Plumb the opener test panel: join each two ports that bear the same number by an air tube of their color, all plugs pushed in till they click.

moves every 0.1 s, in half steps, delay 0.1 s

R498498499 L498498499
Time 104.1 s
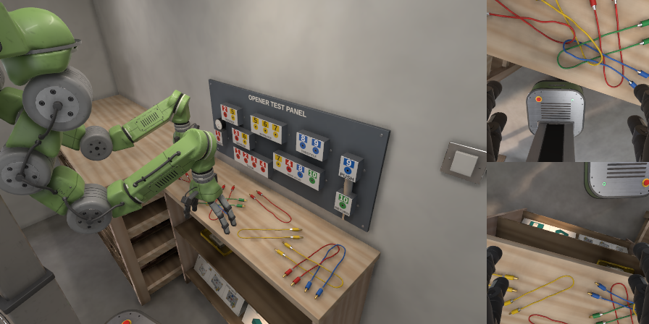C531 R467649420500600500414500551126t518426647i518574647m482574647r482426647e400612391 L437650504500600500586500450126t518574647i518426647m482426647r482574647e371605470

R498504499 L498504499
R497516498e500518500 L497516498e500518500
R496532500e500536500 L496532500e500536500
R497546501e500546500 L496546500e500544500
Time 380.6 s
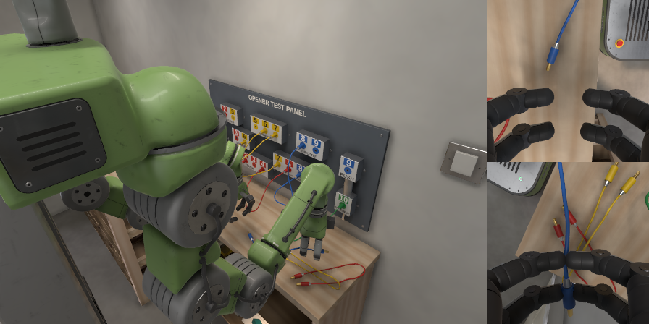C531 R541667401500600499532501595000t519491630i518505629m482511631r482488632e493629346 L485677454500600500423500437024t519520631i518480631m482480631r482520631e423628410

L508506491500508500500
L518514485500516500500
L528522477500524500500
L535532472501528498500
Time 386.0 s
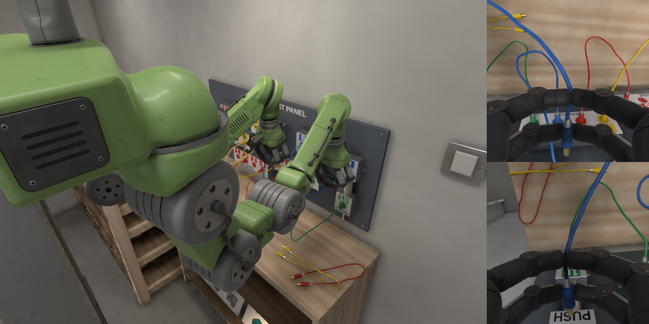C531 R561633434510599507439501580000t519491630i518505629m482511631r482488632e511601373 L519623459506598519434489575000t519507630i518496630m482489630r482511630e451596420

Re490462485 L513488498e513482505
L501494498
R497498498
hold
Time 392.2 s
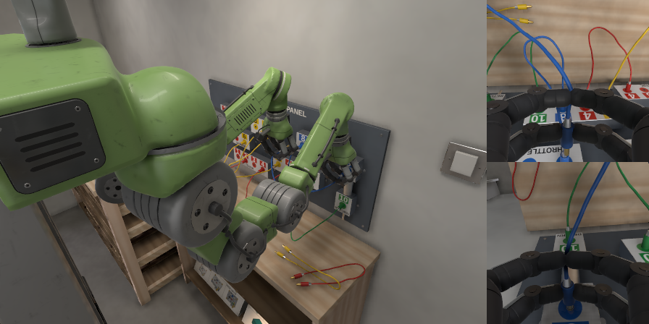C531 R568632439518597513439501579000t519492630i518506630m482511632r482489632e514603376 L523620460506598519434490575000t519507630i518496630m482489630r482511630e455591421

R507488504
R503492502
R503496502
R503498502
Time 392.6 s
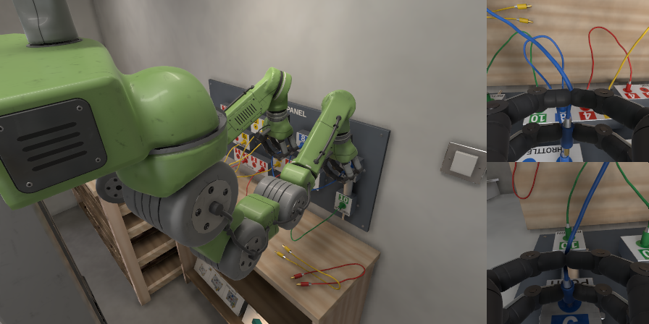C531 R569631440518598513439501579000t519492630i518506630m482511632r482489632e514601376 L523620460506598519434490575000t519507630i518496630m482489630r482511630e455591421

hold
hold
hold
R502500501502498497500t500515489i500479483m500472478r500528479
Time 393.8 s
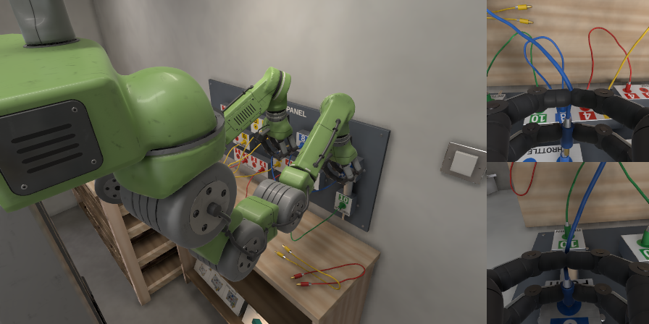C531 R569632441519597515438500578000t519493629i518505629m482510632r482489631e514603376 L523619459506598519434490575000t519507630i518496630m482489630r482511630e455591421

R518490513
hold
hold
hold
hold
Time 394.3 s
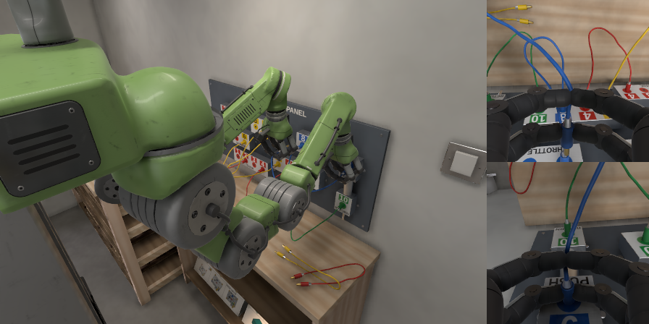C531 R570632441519597515438500578000t519493629i518505629m482510632r482489631e515602377 L523619460506598519434490575000t519507630i518496630m482489630r482511630e455591421

R505494503t500519484i500472474m500466469r500534470 L503502502
R498498499t500508493i500486488m500479484r500521485 L507504500499500502500
R497498498t500495500i500505499m500499496r500501497 L508502498501500503500
R497496498t499490501i500513501m500507498r500493499 L506500497
R494486494t499489502i500515502m500509499r500492499 L509502493501500503500
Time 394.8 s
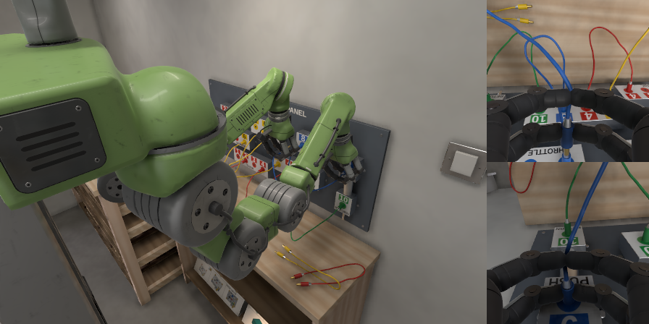C531 R570632441520597516438500578000t519491629i518506629m482511631r482488631e514603376 L524620460505598519434489575000t519507630i518496630m482489630r482511630e456591421

R489472484t500491502i500511503m500508500r500492500 L510502492502500504500
R485458459t500497501i500504502m500504501r500497501 L512502491504500505500
R487452432i500500501m500500501 L515502490504500505500
R496470405t500501500i500499500m500499500r500501500 L518504490502500504500
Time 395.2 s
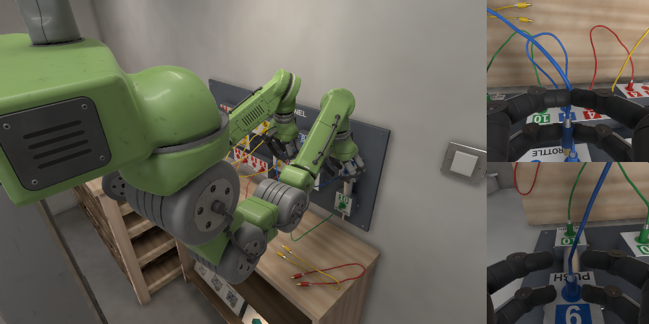C531 R569627437520597516438500578023t518481631i518519631m482519630r482481630e513602374 L527621459502598521435486574000t519507630i518496630m482489630r482511630e459590420

R508498388 L519504491502500504500
R518528387499498502500 L520508493502500504500
R522546392496492502500 L521508496502500504500
R522560397492470505500 L520508498502500504500
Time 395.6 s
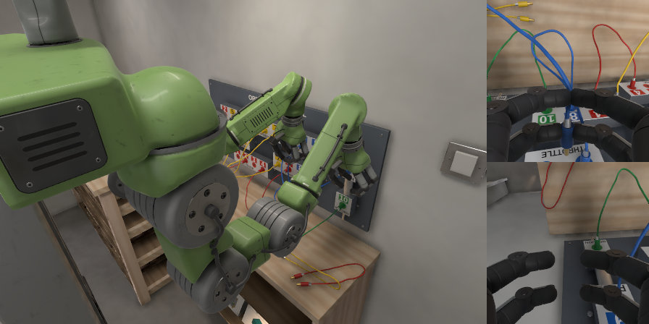C531 R570625415520596517437500578021t518481631i518518631m482519630r482481630e510606360 L531622457499597523435482574000t519507630i518496630m482489630r482511630e464589420

R520568398491446507500 L520508498502500504500
R510576404489424507500 L517508498
R499580411484412507500 L514506499502500501500
R486584422484408504500 L513506501
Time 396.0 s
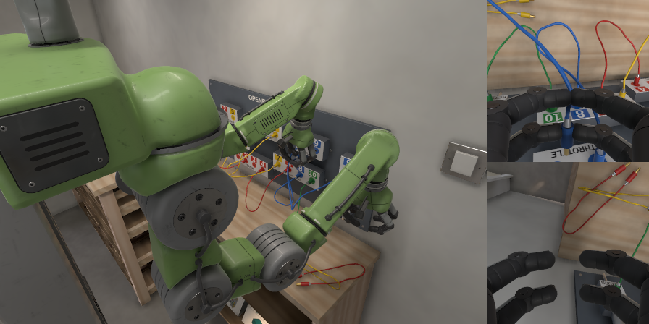C531 R574640394510598517413500550021t518481631i518518631m482518630r482481630e508612347 L536625457495597524436479574000t519507630i518496630m482489630r482511630e468588420

R477584433483408502500 L512506500500500500500
R471580443482408499500 L508504502
R471570455483412497500 L503502502
R476552470488430497500 L502502501
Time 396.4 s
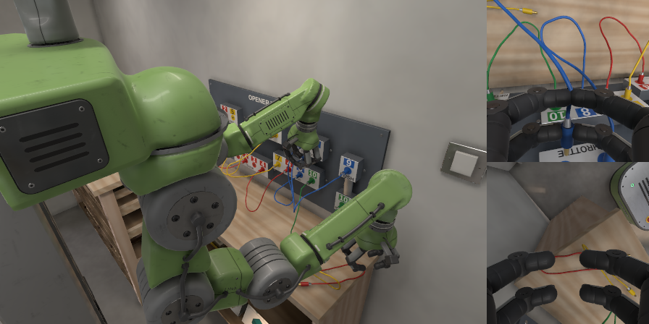C531 R570658378499600507401501483021t518481631i518518631m482518630r482481630e503614341 L539626457495597524436478573000t519507630i518496630m482489630r482511630e472588421

R483530485493454496500 L502500501
R491512495497478498500e490484497 Le504484500
R497502498498494499500
R497498501 L497500501
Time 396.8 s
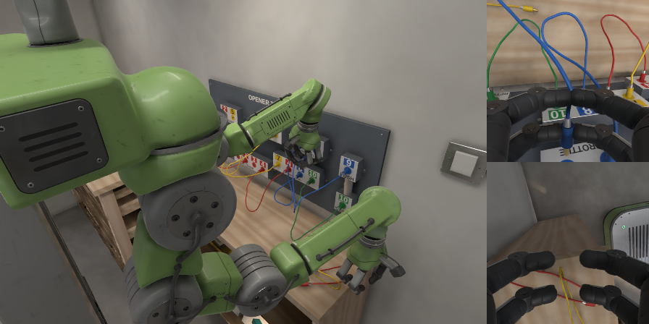C531 R567667374500600500415500448021t518482631i518518631m482518630r482481630e498614339 L540627457495597524436478574000t519507630i518496630m482489630r482511630e472587421

hold
hold
hold
hold
R497498501 L494498499
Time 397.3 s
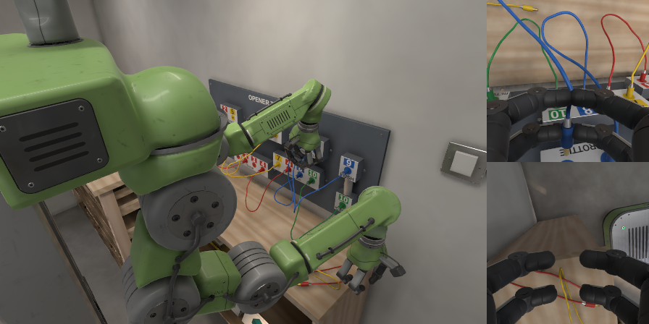C531 R567667374500600500415500448021t518482631i518518631m482518630r482481630e498613339 L541627458495597524436478574000t519507630i518496630m482489630r482511630e472587421

L494496499
hold
R497498501
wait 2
L506498510500498500500
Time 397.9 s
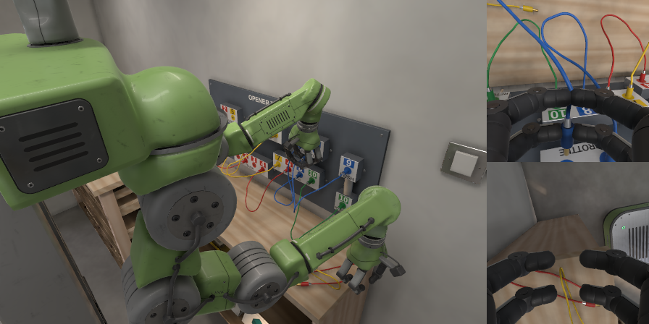C531 R567667374500600500415500448021t518482631i518518631m482518630r482481630e498613339 L540627457495597524436478574000t519507630i518496630m482489630r482511630e472587421

L517498519500496500500
R497498501 L518496520
L516498516
L511498513
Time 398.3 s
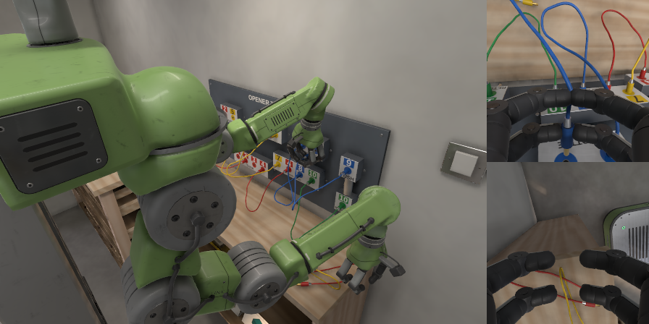C531 R567667374500600500415500448021t518482631i518518631m482518630r482481630e498613339 L543626460494597524435478572000t519507630i518496630m482489630r482511630e476585423

L507498509
L503496506
L501496505
L502494504
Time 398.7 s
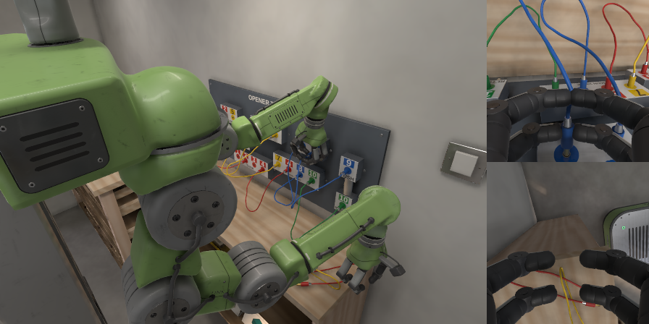C531 R567667374500600500415500448021t518482631i518518631m482518630r482481630e498613339 L546626463494597524435478572000t519507631i518496630m482489630r482511630e478583424

L503490502
L505486503
L506486506
L506488506
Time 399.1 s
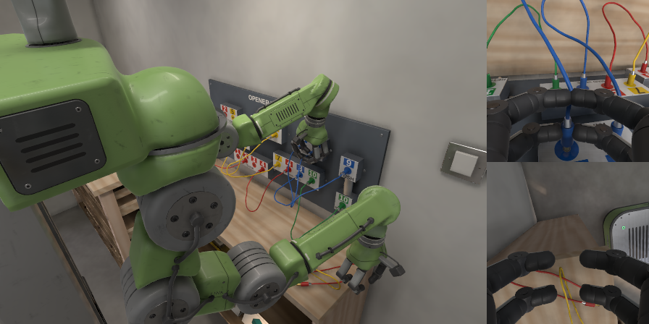C531 R567666374500600500415500448021t518482631i518518631m482518630r482481630e498613339 L547625463494597524435478572000t519507630i518496630m482489630r482511630e479582424

hold
L501496505
L501500505
L500500504
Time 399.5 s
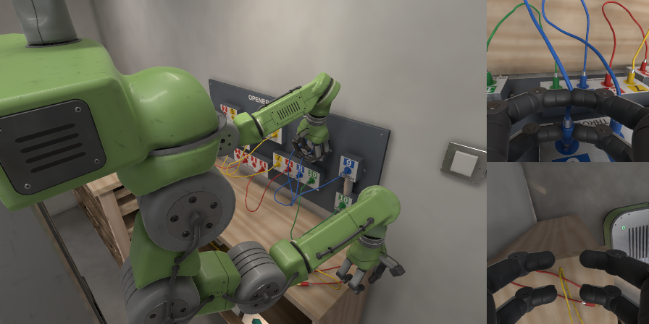C531 R567666374500600500415500448021t518482631i518518631m482518630r482481630e498613339 L547624463494597524435478572000t519507630i518496630m482489630r482511630e480581425

hold
hold
Le504488500
L498498503501502498500t500484488i500522482m500523484r500477484
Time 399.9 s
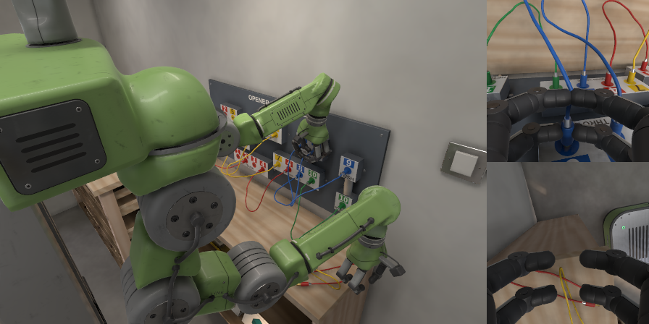C531 R567667374500600500415500448021t518482631i518518631m482518630r482481630e498613339 L547625463494597524435478572000t519507630i518496630m482489630r482511630e479582425

L498502503505504496500t500477480i500531470m500532472r500468472
L495502504506506494500i500532469m500532471r500468471
L498498503m500532471
L500496504
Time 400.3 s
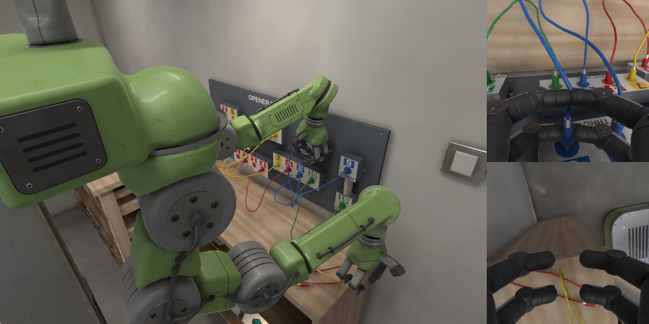C531 R567667374500600500415500448021t518482631i518518631m482518630r482481630e498613339 L547626464497596527436478574000t520506629i518496629m482489629r482511629e478584424

L505492508t498478481
L510492511
L512490514
L514490515t501478482
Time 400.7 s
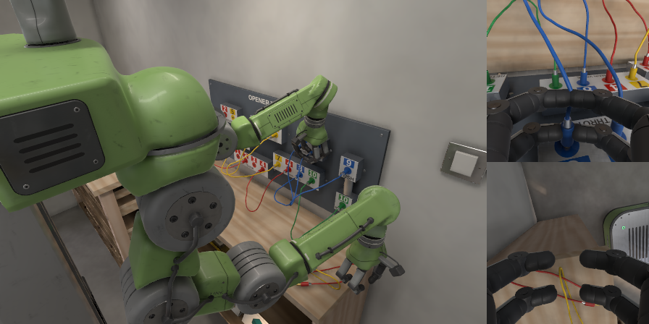C531 R566666374500600500415500448021t518482631i518518631m482518630r482481630e498613339 L548626464497596526436478574000t518506629i518497629m482489629r482511629e478584424

L514490515r500468471
L509490512
hold
Lt499478481
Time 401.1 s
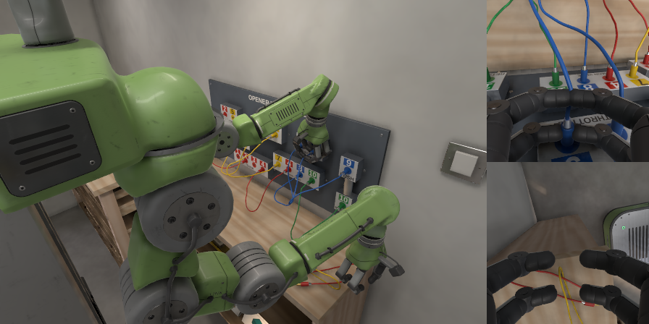C531 R566666374500600500415500448021t518482631i518518631m482518630r482481630e499613339 L549626465497596526436478574000t519506629i518497629m482489629r482511629e480583425

hold
hold
hold
Lt501478481
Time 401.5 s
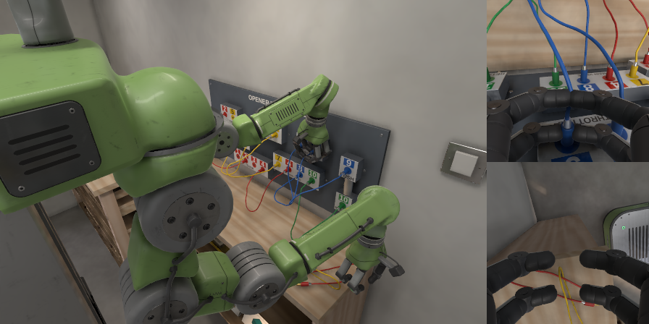C531 R566666374500600500415500448021t518482631i518518631m482518630r482481630e499613339 L549626465497596526436478574000t518506629i518497629m482489629r482511629e479583425

R500502504500498500500t500498500i500502500m500502500r500498500 L506492510t501479483i500530472m500531474r500469474
R496506507500490500500 L498496503t500489491i500518485m500521485r500479485
R492508509500482500500 L494498499t500504498i500497497m500503497r500497497
R488508512500478500500 Lt500512501i500486501m500493501r500507501
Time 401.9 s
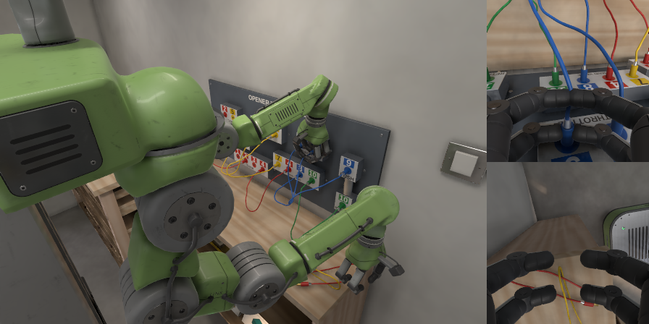C531 R566667374500600501416500445023t518480631i518519631m482520630r482480630e498614339 L548626465498596527436478574000t519506629i518497629m482489629r482511629e479583425

R482510515500472500500 L493494496t500513502i500483502m500492501r500508501
R473516521500462500500 L491482492t500514504i500482503m500492502r500508502
R469520526500456500500 L479466485t499505501i500492501m500496501r500504501
R468524527501452498500 L450450478t499500500i500499500m500499500r500501500
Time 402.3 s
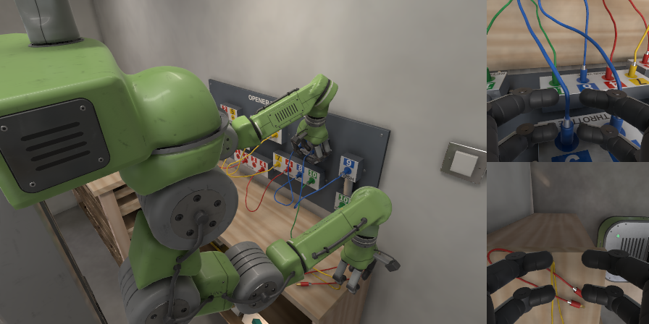C531 R563670378500600500430500428025t518480631i518520631m482520630r482480630e496614339 L548624464498596527436478574021t519519631i518482630m482482630r482518630e478583424

R467526529501452498500 L421454477t500498500i500503500m500501500r500499500
R465528533500452500500 L396486480t500498500
R464530534502452501500 L383524486
R466532531502456501500 L388558490e404550478
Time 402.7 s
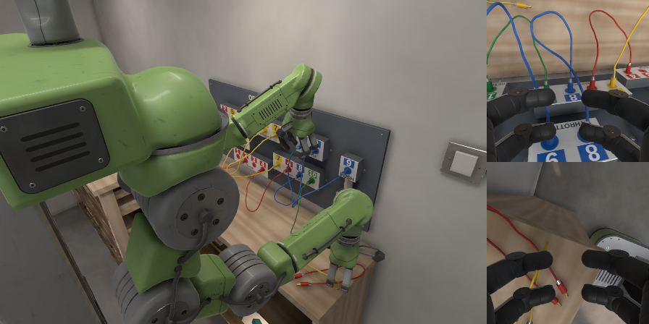C531 R556676384500600500460500408025t518480631i518520631m482520630r482480630e493616340 L533617459499596527436478574021t518519631i518481630m482482630r482519630e465585420

R469532528500464500500 L401580490
R472530528501468498500 L410594487
R476528525501474498500 L418600482
R481522517502484501500 L424602476
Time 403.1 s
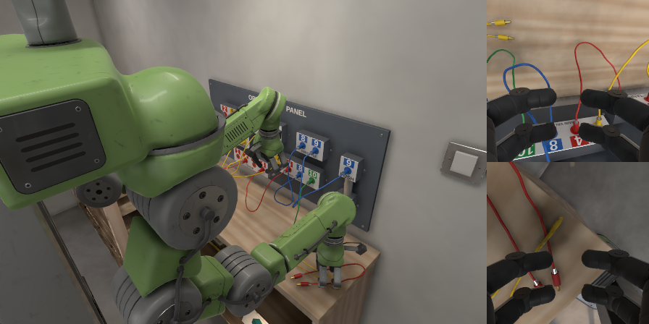C531 R550683391500600500489500401025t518480631i518520631m482520630r482480630e491618341 L512632457499596527436478574020t518518631i518482630m482482630r482518631e444599415

R487516511502492501500 L425604474
R490510508 L423602478499496502500
R491508507 L419594485497484501500
L412586495493462500500
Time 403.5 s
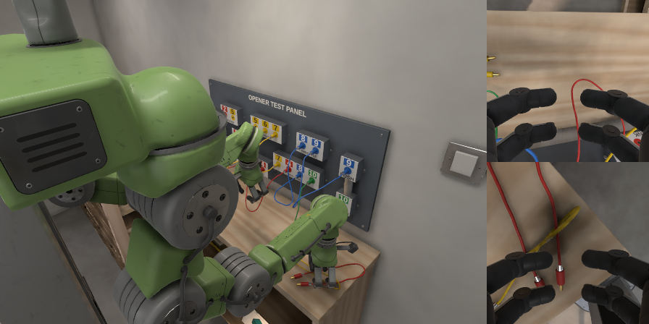C531 R547687394499600500497500400025t518480631i518520631m482520630r482480630e491619341 L495655452498596527436478573020t518518631i518482630m482482630r482518631e427613409

L410574512488440497500
L411556536485422494500
L413542558486412492500
L419528575487408490500
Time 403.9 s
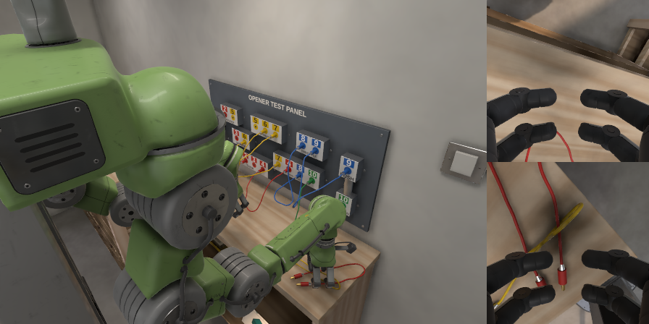C531 R546688395499600501497501400025t518480631i518520631m482520630r482480630e491619342 L476671455491598516411485542020t518518631i518482630m482482630r482518631e416621405

L426518582489408487500
L433512581492410486500
L446508572495420488500
L464502553499442490500
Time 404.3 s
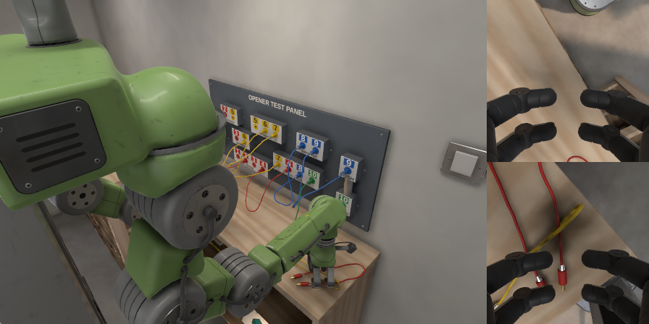C531 R546688395499600501497501400025t518480631i518520631m482520630r482480630e491619341 L460676471495600502403496476020t518518631i518482630m482482630r482518631e417624409

L480500530501466494500
L491498511502486497500
hold
hold
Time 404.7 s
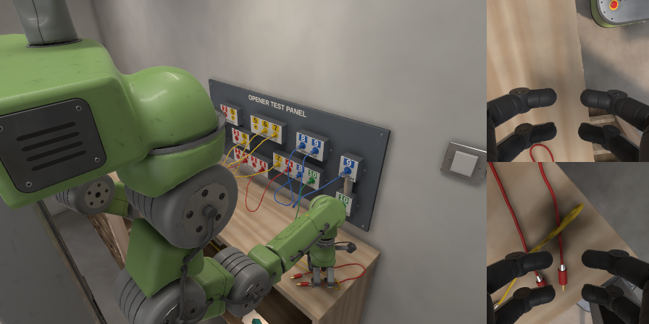C531 R546688395499600501497501400025t518480631i518520631m482520630r482480630e491619341 L455677479500600500414500448020t518518631i518482630m482482630r482518631e418626413

hold
hold
hold
R499500497 L501500498
L503500499
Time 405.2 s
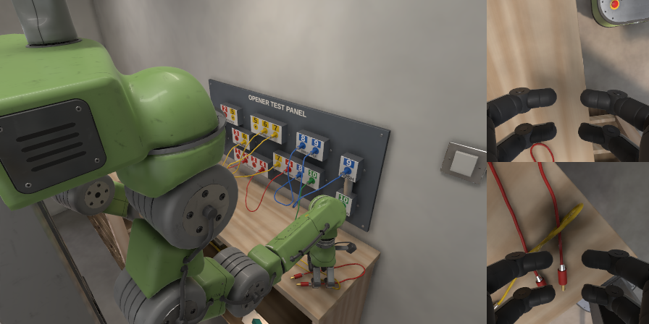C531 R546688395499600501497500400025t518480631i518520631m482520630r482480630e491619341 L455677479501600500414501448020t518518631i518482630m482482630r482518631e418626412

hold
hold
hold
R497504501t500502500i500498500m500499500r500501500
R492512502500498500500t500504498i500494497m500495498r500505498
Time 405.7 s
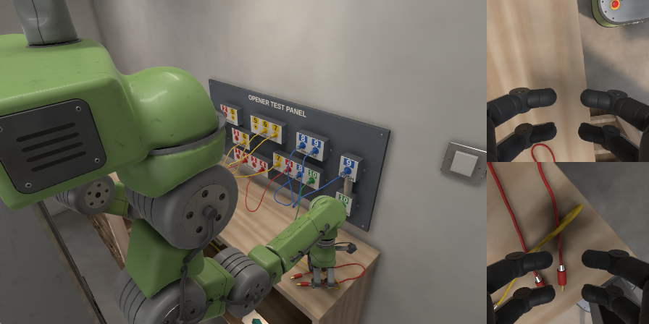C531 R546688395499600501497501400025t518480631i518520631m482520630r482480630e491619341 L456677479500600500414501448020t518518631i518482630m482482630r482518631e418626413

R489524503t500502500i500498500m500498500r500502500
R486536504t500503499i500496498m500496499r500504499
R485540505t500499501i500502501m500501501r500499501
R489540503501498498500
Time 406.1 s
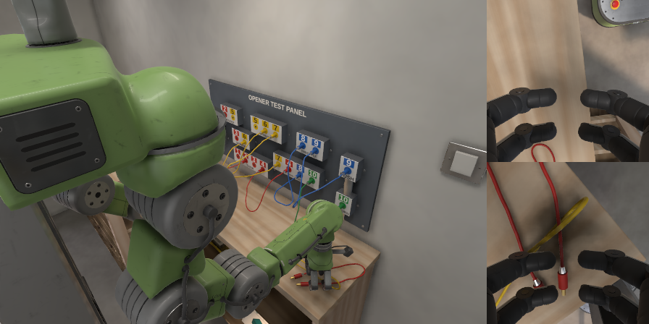C531 R544693395499600500498500400018t518483630i518517630m482517630r482482630e490621342 L456677479501600500414501448020t518518631i518482630m482482630r482518631e418626413

R495532501
R497520498500500500500
R499508495
R498504487
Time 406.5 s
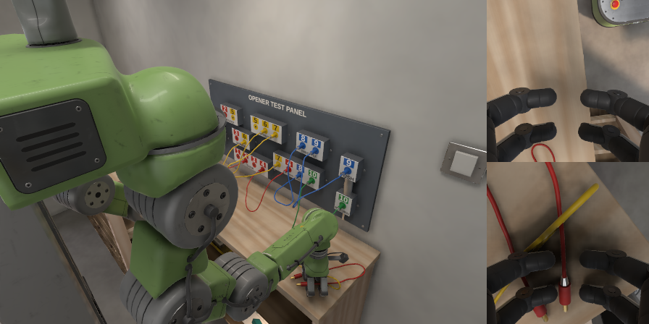C531 R543700396500600500499500400021t518482631i518518630m482518630r482482630e490623342 L456677479501600500414501448020t518518631i518482630m482482630r482518631e418626413

R499504486
R499504486
R498504487 L499498497
R498504487
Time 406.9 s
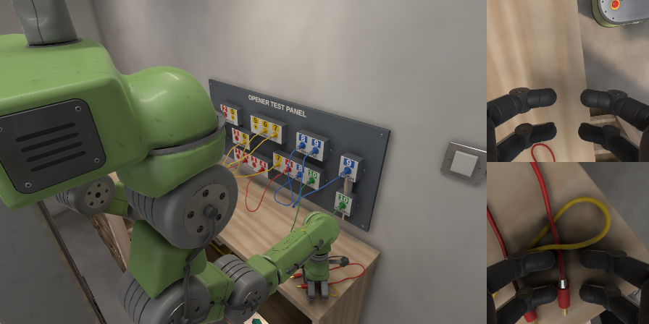C531 R543701394499600500498500400021t518481631i518518630m482518630r482482630e489624341 L455677479501600500414501448020t518518631i518482630m482482630r482518631e418626413

hold
hold
R499500497
hold
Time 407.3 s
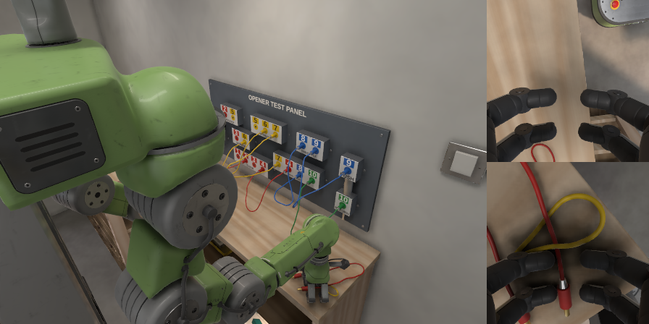C531 R543702392500600500498500400021t518481631i518518630m482518630r482482630e489624340 L455677479501600500414501448020t518518631i518482630m482482630r482518631e418626413

Rt500504500i500497500m500497500r500503500
R500500500500496500500t500506500i500495500m500495500r500505500
R500500500500492500500
Rt500504500i500495500m500495500r500505500
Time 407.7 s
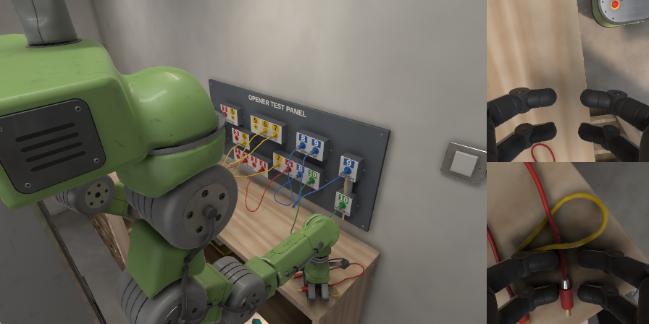C531 R543702392500600500500500400014t518485630i518515630m482515630r482485631e489624340 L456677479501600500414501448020t518518631i518482630m482482630r482518631e418626413

Ri500495500m500495500r500505500
Rt500503500i500495500m500498500r500502500
Rt500503500i500495500m500501500r500499500
Rt500504500i500495500
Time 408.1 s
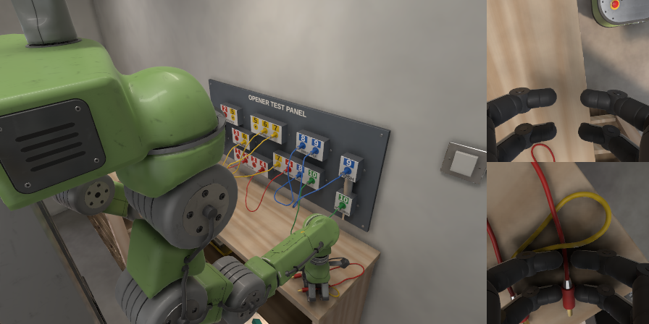C531 R543702392500600500502500400005t518489631i518510630m482513631r482487631e489624340 L456677479501600500414501448020t518518631i518482630m482482630r482518631e418626413

Rt500504500i500495500
Rt500504500i500495500
Rt500504500i500495500
Rt500500499i500497500
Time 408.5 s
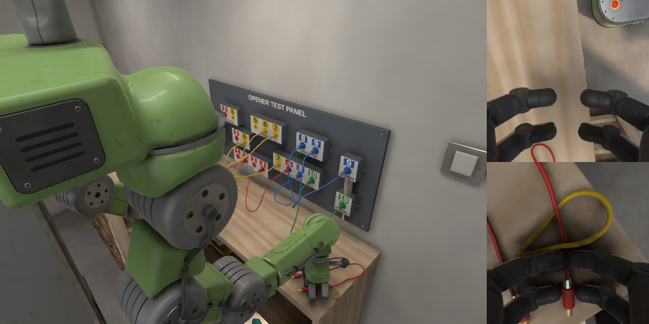C531 R543702393500600500502500400000t518491631i518507631m482514631r482486631e489624340 L455677479501600500414501448020t518518631i518482630m482482630r482518631e418626413

Rt500504497i500493496m500493497r500507497
Rt500508494i500488491m500488493r500512493
Rt500511492i500484488m500484490r500516490
Ri500484489m500486491r500515491
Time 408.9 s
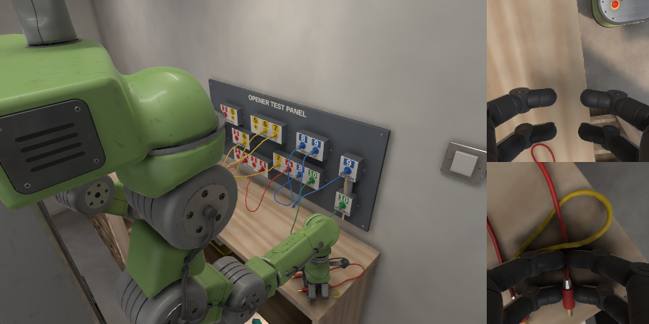C531 R543702392500600500502500400000t518492631i518506630m482511629r482488630e489624340 L456677479500600500414501448020t518518631i518482630m482482630r482518631e418626413

Rt500510494m500487493
hold
Rr500514492
R498498499m500487493
